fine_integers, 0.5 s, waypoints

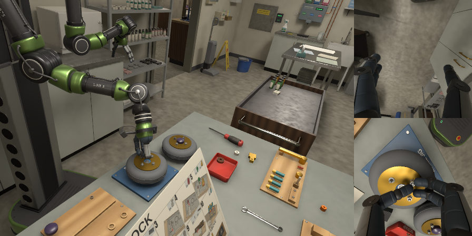R 600 -200 77, 0 1 -100, -62 78 0, 0, tips 0 -8 128, 12 10 131, -12 6 129. L 166 550 194, 4 13 -99, -98 17 -1, 126, tips 0 75 145, 12 -74 147, -12 -74 147. Base. Camera 816 -837 648, -14 85 -50, 97 23 12
60026,-20040,7658,-10349,29640,74,0,0,-781,12803,1151,1029,13114,-1151,625,12926,16567,54979,19362,-19472,23154,1193,12610,0,7517,14544,1151,-7408,14653,-1152,-7408,14653,0,0,0

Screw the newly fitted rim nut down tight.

60268,-20604,7566,8259,30206,116,0,0,-378,12601,1151,430,12822,-1151,400,12807,16649,55005,19334,-19470,23151,1190,12610,0,7519,14542,1152,-7410,14652,-1152,-7410,14652,-13,1,0
